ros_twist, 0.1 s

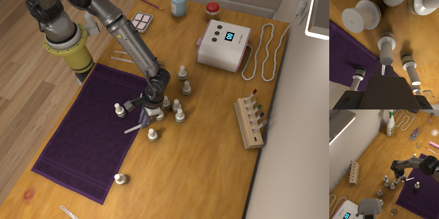R 436 162 19, 1 -37 -93, 100 4 0, 10. Camera 783 168 775, -43 11 -89, 38 92 -7

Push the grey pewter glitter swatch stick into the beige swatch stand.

twist: {linear: {x: -0.001, y: -0.010, z: 0.070}, angular: {x: 0.00, y: 0.00, z: -0.17}}
gripper: {position: 0.007}
